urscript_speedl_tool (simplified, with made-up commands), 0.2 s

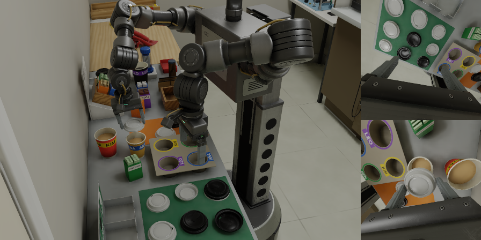R -218 804 1148, 13 99 3, -97 13 -20, 78. L 13 673 818, 0 100 0, -41 0 91, 110. Base. Camera 955, -2 57 82, 100 3 0

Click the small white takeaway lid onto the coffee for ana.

right: speedl(in_tool([0.022, 0.005, 0.025, 0.00, 0.00, 0.00]), a=5)
right: rq_move(79)
left: speedl(in_tool([0.000, 0.000, 0.000, 0.00, 0.00, 0.00]), a=5)
left: rq_move(0)
set_base([0.000, 0.000, 0.00])
